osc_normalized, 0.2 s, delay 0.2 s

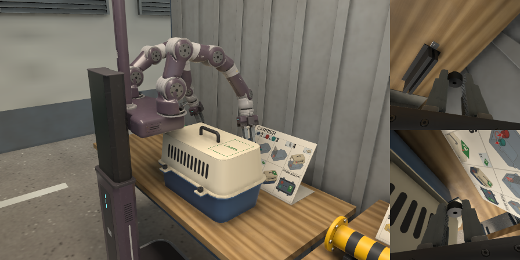R 427 -312 244, -11 -31 -94, 93 -37 2, 24. L 508 169 201, 35 -13 -93, 85 46 25, 24. Base. Camera -601 -1227 780, 57 75 -33, 80 -61 0

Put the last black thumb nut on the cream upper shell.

[-0.060, -0.177, -0.102, -0.003, 0.028, -0.181, 0.66, -0.034, -0.216, 0.102, 0.119, 0.005, -0.191, 0.70, 0.000, 0.000, 0.000]
